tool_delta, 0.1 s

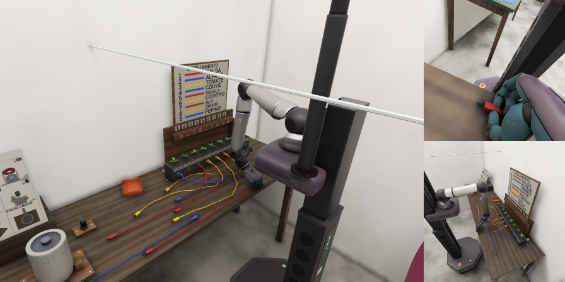R 281 838 1202, 22 95 21, 69 0 -73, 1, tips 18 35 106, 19 58 107, 6 44 65, -10 41 58, -21 41 52. Base. Camera 834, 1 43 90, 100 -3 0

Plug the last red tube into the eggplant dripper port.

R502500496500500500499t503520487i504480486m500501498r499501498l500501499 B500500500
